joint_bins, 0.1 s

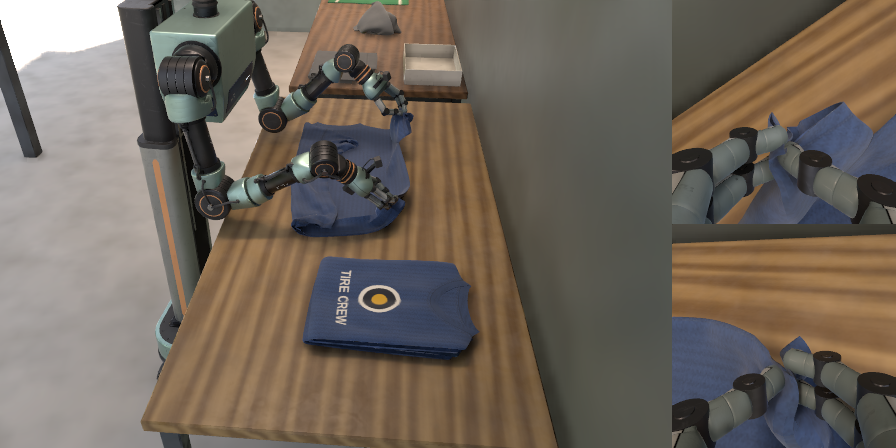R joints 3 1 118 22 -74 77, 566 -160 75, 70 35 -63, 35 -93 -14, 0, tips 0 -7 142, 12 8 144, -12 9 145. L joints 9 4 128 7 -88 59, 562 233 146, 75 -6 -66, -40 -84 -37, 0, tips 0 4 141, 12 -6 143, -12 -8 144. Torso joints 676. Base. Camera 628 -1482 924, -13 81 -58, 99 16 0

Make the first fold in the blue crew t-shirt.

120 130 131 133 142 123 0 128 128 128 128 128 128 128 128 128 117 130 136 128 137 129 0 128 128 128 128 128 128 128 128 128 128 128 128 128
